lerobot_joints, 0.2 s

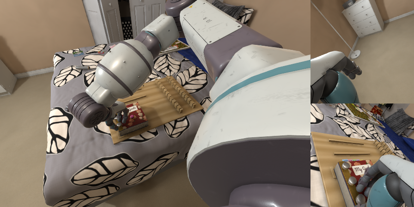R joints -46 125 53 130 64 -100 160, 549 -329 773, -1 -1 -100, 12 -99 1, 27, tips 21 34 153, 34 81 154, 9 82 154. L joints 90 44 -23 104 49 -104 27, 788 338 1074, 0 0 -100, -100 0 0, 119, tips 22 14 152, 30 -130 154, 6 -130 154. Torso joints 349. Base. Head -60 45. Camera 201 -71 1301, 35 -61 -71, -87 -50 0
{"right_j1.pos": -46.0, "right_j2.pos": 124.6, "right_j3.pos": 53.3, "right_j4.pos": 129.8, "right_j5.pos": 63.9, "right_j6.pos": -100.4, "right_j7.pos": 160.0, "right_grip.pos": 23, "right_thumb_x.pos": 21.2, "right_thumb_y.pos": 34.4, "right_thumb_z.pos": 153.4, "right_index_x.pos": 34.2, "right_index_y.pos": 81.3, "right_index_z.pos": 154.5, "right_middle_x.pos": 8.8, "right_middle_y.pos": 82.0, "right_middle_z.pos": 154.0, "left_j1.pos": 90.4, "left_j2.pos": 43.9, "left_j3.pos": -22.7, "left_j4.pos": 104.5, "left_j5.pos": 49.1, "left_j6.pos": -103.9, "left_j7.pos": 27.1, "left_grip.pos": 100, "left_thumb_x.pos": 21.5, "left_thumb_y.pos": 13.7, "left_thumb_z.pos": 151.9, "left_index_x.pos": 29.9, "left_index_y.pos": -129.6, "left_index_z.pos": 153.6, "left_middle_x.pos": 5.8, "left_middle_y.pos": -130.1, "left_middle_z.pos": 154.5, "t1.pos": 349.0, "forward.pos": 0.0, "left.pos": 0.0, "turn_left.pos": 0.0, "pan.pos": -60.1, "tilt.pos": 44.9}

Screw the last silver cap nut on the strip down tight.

{"right_j1.pos": -42.9, "right_j2.pos": 121.1, "right_j3.pos": 48.5, "right_j4.pos": 134.3, "right_j5.pos": 52.4, "right_j6.pos": -94.7, "right_j7.pos": 145.5, "right_grip.pos": 22, "right_thumb_x.pos": 21.3, "right_thumb_y.pos": 34.9, "right_thumb_z.pos": 153.7, "right_index_x.pos": 33.3, "right_index_y.pos": 81.0, "right_index_z.pos": 154.2, "right_middle_x.pos": 8.7, "right_middle_y.pos": 81.6, "right_middle_z.pos": 154.1, "left_j1.pos": 90.4, "left_j2.pos": 43.9, "left_j3.pos": -22.7, "left_j4.pos": 104.7, "left_j5.pos": 49.1, "left_j6.pos": -104.0, "left_j7.pos": 27.3, "left_grip.pos": 100, "left_thumb_x.pos": 21.5, "left_thumb_y.pos": 13.7, "left_thumb_z.pos": 151.9, "left_index_x.pos": 29.9, "left_index_y.pos": -129.6, "left_index_z.pos": 153.6, "left_middle_x.pos": 5.8, "left_middle_y.pos": -130.1, "left_middle_z.pos": 154.5, "t1.pos": 349.0, "forward.pos": -0.1, "left.pos": 0.0, "turn_left.pos": 0.0, "pan.pos": -59.9, "tilt.pos": 45.0}
